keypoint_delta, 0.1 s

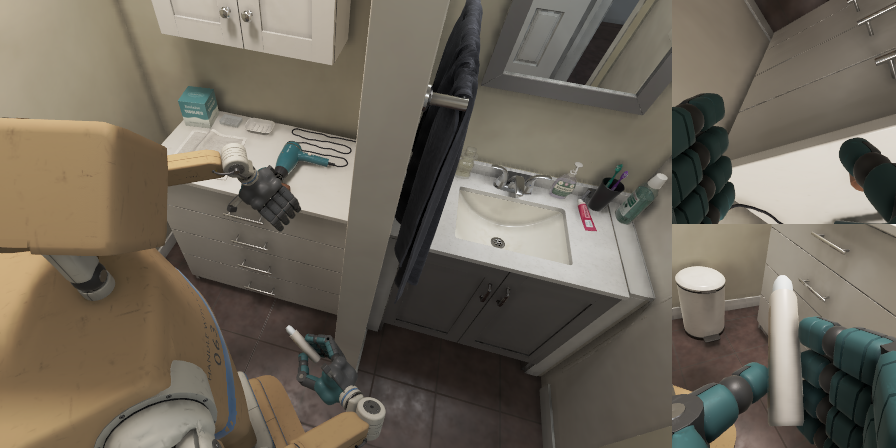R -23 1122 414, -57 37 74, 73 -20 66, 20, tips 0 -24 179, 43 22 183, 14 22 183, -14 22 183, -43 22 183. L -157 967 849, 34 92 17, -69 13 71, 93, tips 0 61 181, 43 -58 184, 14 -58 184, -14 -58 184, -43 -58 184. Camera 1916, 4 78 63, 100 -5 0

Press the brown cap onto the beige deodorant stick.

R500500500511497510489503490t500522491i500490497m500489497r500489497l500490497 L511484543456504491497510527t500501500i500500500m500500500r500500500l500500500
